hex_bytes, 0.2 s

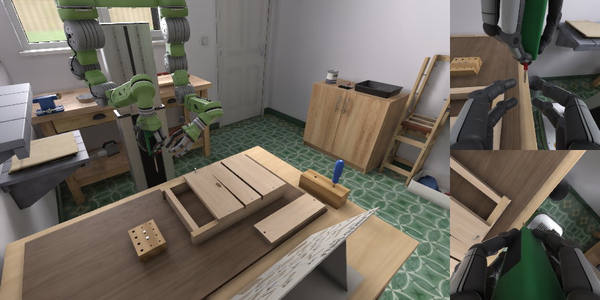R -307 486 834, -3 100 1, -97 -3 25, 18, tips 20 -16 144, 18 18 146, -18 16 145, -18 -17 145. L -237 523 872, -72 57 -40, -49 0 87, 29, tips 19 23 147, 18 -22 147, -18 -21 146, -18 21 146. Base. Camera 700, -1 52 86, 100 1 0

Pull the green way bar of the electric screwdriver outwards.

7FF8067FE800800800F83800800800800800800800800800800800800804805802800800800D918007D080080082680080081E8008007E2800800800800
